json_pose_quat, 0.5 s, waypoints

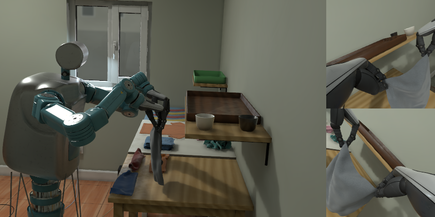R 538 -186 294, 23 6 -97, 93 27 24, 0, tips 14 43 126, 20 51 126, 4 47 126. L 543 13 296, 13 -42 -90, -96 17 -22, 0, tips 17 -38 125, 25 -48 125, 4 -46 125. Base. Camera 614 -1772 710, -4 98 -21, 100 4 4
{"right": {"position": [0.538, -0.186, 0.294], "rotation": [0.075, 0.596, 0.794, 0.095], "gripper": 0.000, "thumb": [0.014, 0.043, 0.126], "index": [0.020, 0.051, 0.126], "middle": [0.004, 0.047, 0.126]}, "left": {"position": [0.543, 0.013, 0.296], "rotation": [0.079, 0.607, -0.762, 0.209], "gripper": 0.000, "thumb": [0.017, -0.038, 0.125], "index": [0.025, -0.048, 0.125], "middle": [0.004, -0.046, 0.125]}, "base": [0.000, 0.000, 0.000]}

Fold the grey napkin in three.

{"right": {"position": [0.544, -0.192, 0.289], "rotation": [0.066, 0.577, 0.809, 0.088], "thumb": [0.017, 0.067, 0.116], "index": [0.019, 0.034, 0.119], "middle": [0.005, 0.041, 0.122]}, "left": {"position": [0.547, 0.017, 0.291], "rotation": [0.007, 0.606, -0.782, 0.144], "thumb": [0.018, -0.059, 0.116], "index": [0.019, -0.035, 0.118], "middle": [0.005, -0.040, 0.121]}}
